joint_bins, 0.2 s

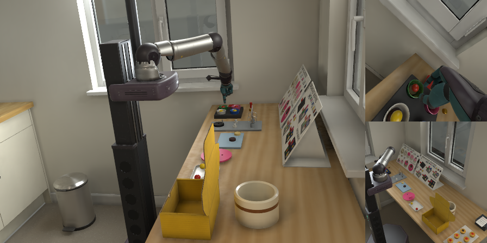R joints -46 88 43 56 -36 19 -29, 273 644 84, 0 0 -100, -18 98 0, 10, tips 15 29 125, 15 65 126, 6 44 74, -10 40 66, -22 39 60. Torso joints 911. Base. Camera 693 -1523 719, -30 90 -32, 96 28 -10

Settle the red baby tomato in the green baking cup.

128 128 126 130 128 125 129 27 128 128 128 128 128 128 128 128 128 128 128 128 128 128 128 128 128 128 128
